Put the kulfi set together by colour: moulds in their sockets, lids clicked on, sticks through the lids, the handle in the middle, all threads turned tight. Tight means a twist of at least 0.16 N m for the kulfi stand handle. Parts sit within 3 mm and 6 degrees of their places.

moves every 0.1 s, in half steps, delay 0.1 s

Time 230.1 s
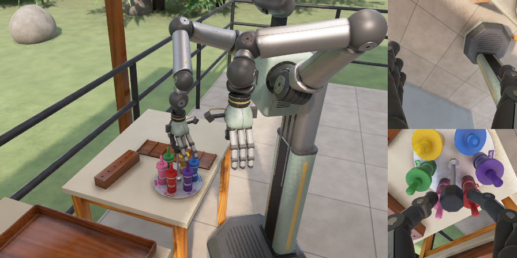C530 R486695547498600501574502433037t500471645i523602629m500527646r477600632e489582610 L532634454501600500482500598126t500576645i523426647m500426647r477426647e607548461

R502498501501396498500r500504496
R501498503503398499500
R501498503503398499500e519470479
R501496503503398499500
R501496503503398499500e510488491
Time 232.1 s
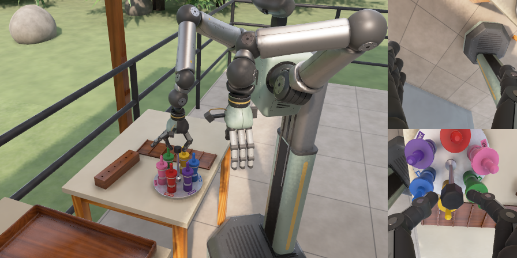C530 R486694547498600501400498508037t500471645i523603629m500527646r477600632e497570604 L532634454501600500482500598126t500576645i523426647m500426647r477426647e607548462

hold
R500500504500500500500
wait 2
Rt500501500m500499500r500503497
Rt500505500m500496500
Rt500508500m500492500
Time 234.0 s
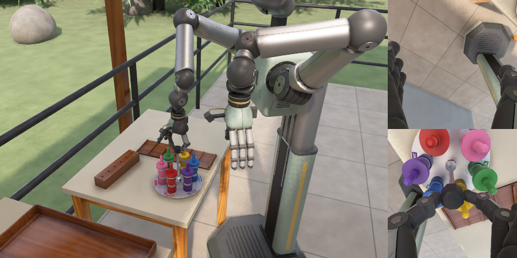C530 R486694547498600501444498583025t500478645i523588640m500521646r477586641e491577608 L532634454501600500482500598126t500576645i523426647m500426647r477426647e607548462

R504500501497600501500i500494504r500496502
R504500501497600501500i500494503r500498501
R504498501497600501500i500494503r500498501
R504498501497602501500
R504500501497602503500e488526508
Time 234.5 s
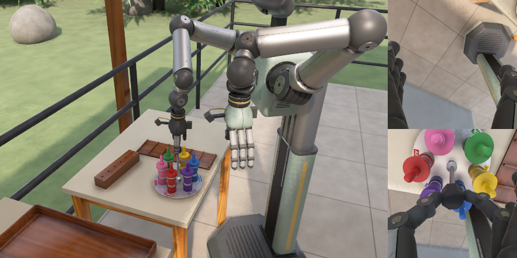C530 R486694547498600501535500594025t500478645i523579645m500521646r477582644e487585612 L532634454501600500482500598126t500576645i523426647m500426647r477426647e607548462

R504500501497600503500
R504500501497600501500
R502500501496600500500
R502500501497602501500
R502500501497602501500e498510499
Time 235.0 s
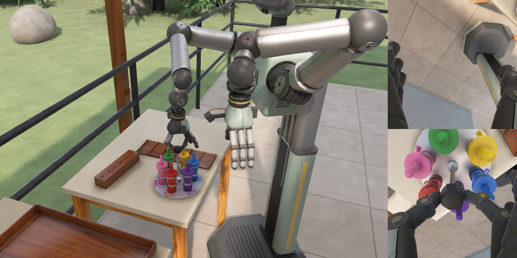C530 R486694547498600501594501535025t500477645i523578645m500520646r477582644e484593615 L532634454501600500482500598126t500576645i523426647m500426647r477426647e607548461

R502500501497602503500e501498496
R502500501497600503500e501500498
R502500501497600501500e501500496
R502500501497602501500
R502500501497600503500e501498496
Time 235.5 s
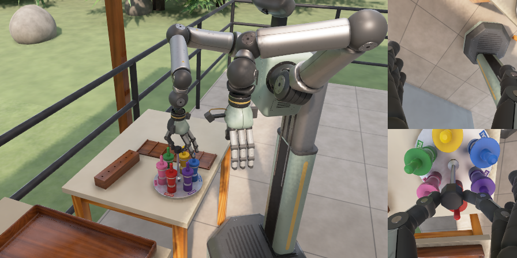C530 R486694547499600501582502443025t500477645i523578645m500520646r477582644e484593615 L532634454501600500482500598126t500576645i523426647m500426647r477426647e607548462

R502500501497600503500
R502500501497602501500e501498498
R501500503497602501500e501498496
R501500503497602501500e500506494
R501500503497600501500e501498498
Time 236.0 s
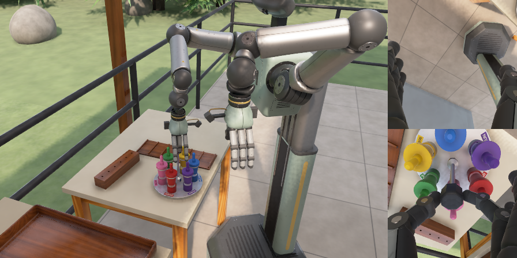C530 R486694547498600500492500400025t500477645i523578645m500520646r477582644e484593615 L532634454501600500482500598126t500576645i523426647m500426647r477426647e607548461

R501500503497600501500
R501500503497594501500
R501500503497560501500
R503500503500520500500
hold
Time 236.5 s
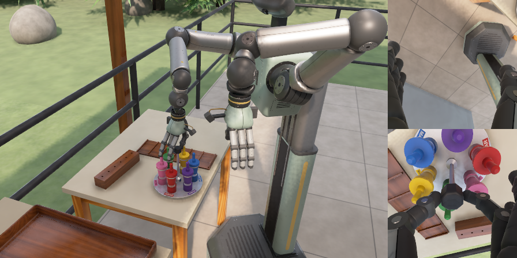C530 R486694547498600500434499425025t500477645i523578645m500520646r477582644e484596615 L532634454501600500482500598126t500576645i523426647m500426647r477426647e607548461

hold
Rt500507498m500491497
Rt500501500m500499500
Rt500499500m500501500
hold
Rt500499500
Rt500498500m500500499
Rt500494500i500502499m500504500r500501499
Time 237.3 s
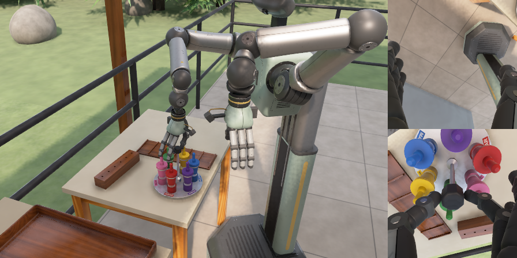C530 R486694547498600501434499425029t500475645i523578645m500523646r477582644e484596615 L532634454501600500482500598126t500576645i523426647m500426647r477426647e607548461

Ri500512493m500505500r500511493
Rt500496500i500517491r500513492
Rt500499500i500516490r500513491
R501498503500478500500i500512491r500511492e503486497
R501498503502436501500i500507494r500508493
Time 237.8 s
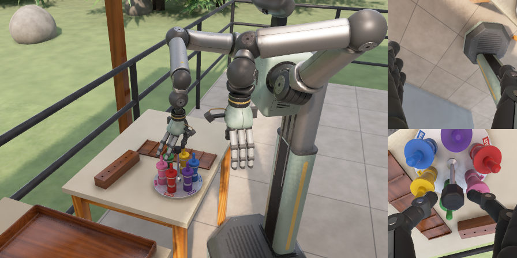C530 R486695547498600500439499421039t500471645i523595636m500528646r477597634e484595615 L532634454501600500482500598126t500576645i523426647m500426647r477426647e607548462

R501498503503406499500i500509492m500500501r500506495
R502498501503398499500i500508493
R501498503503396499500i500504496r500504496e511468489
R501498503503398499500i500504497
R501498503503398499500
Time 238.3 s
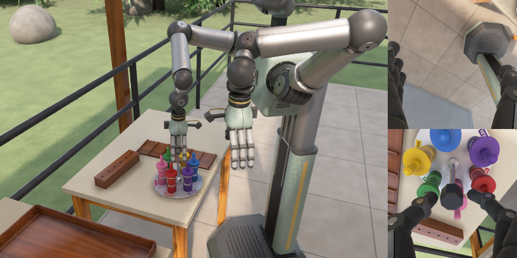C530 R486694547498600501537502407039t500471645i523601631m500528647r477600631e486587612 L532634454501600500482500598126t500576645i523426647m500426647r477426647e607548462

R503498503503396499500r500502498
R501498503501396498500i500501499e514470486
R501498503501396498500
R501498503503396499500
R501498503503398499500
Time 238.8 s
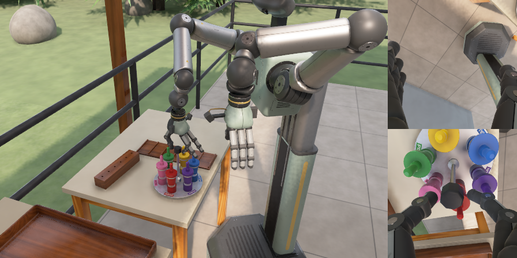C530 R486694547498600500595502470039t500471645i523603629m500528647r477600632e490580609 L532634454501600500482500598126t500576645i523426647m500426647r477426647e607548461

R502498501503396499500e519474479
R501498503503396499500
R501498503503398499500
R501498503502398501500e511488489
R501498503501396498500e504496495
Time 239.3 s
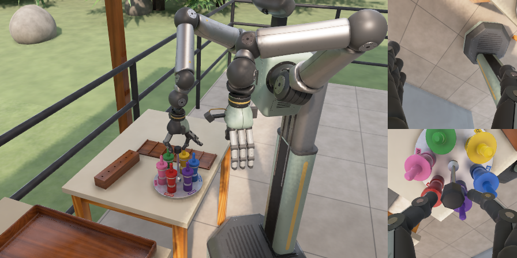C530 R486694547498600501571501570039t500471645i523603629m500528647r477599632e494573605 L532634454501600500482500598126t500576645i523426647m500426647r477426647e607548462

R501498503503396499500e501500498
R501498503503398499500e498504499
R504498501503398499500e501500498
R502498501503396499500e498502499
R501498503503396499500e498504499
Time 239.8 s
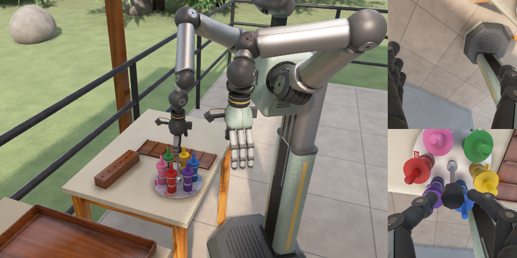C530 R486694547498600501482499598039t500471645i523603629m500528647r477599632e494573605 L532634454501600500482500598126t500576645i523426647m500426647r477426647e607548461

R501500503503398499500e500502500
R501500503503396499500e498504499
R503498503503396499500e501500498
R503498503503398499500e498504499
R501498503503396499500
